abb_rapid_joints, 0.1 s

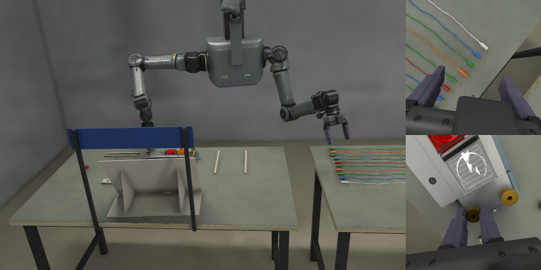R joints 74 105 -111 116 -55 -11 -145, 209 -535 62, 0 0 -100, 88 -47 0, 24. L joints 19 6 21 104 -6 -99 4, 553 435 187, 39 15 -91, 34 -94 0, 94. Torso joints 466. Base. Camera 2117 -220 958, -91 0 -40, 3 100 -7
T_ROB_R: MoveAbsJ [74.3,104.6,-111.2,116.2,-55.0,-11.4,-144.7], vmax, fine, tool0;
T_ROB_R: g_MoveTo 24.0;
T_ROB_L: MoveAbsJ [18.9,5.7,20.9,104.5,-5.8,-99.3,3.7], vmax, fine, tool0;
T_ROB_L: g_MoveTo 94.0;
Set_torso [465.7];
Set_base [0.0,0.0,0.0];

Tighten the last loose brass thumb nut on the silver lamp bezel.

T_ROB_R: MoveAbsJ [75.2,104.8,-111.8,116.2,-55.3,-11.5,-122.0], vmax, fine, tool0;
T_ROB_R: g_MoveTo 13.1;
T_ROB_L: MoveAbsJ [18.9,5.7,20.9,104.5,-5.8,-99.4,3.7], vmax, fine, tool0;
Set_base [0.0,0.1,0.0];
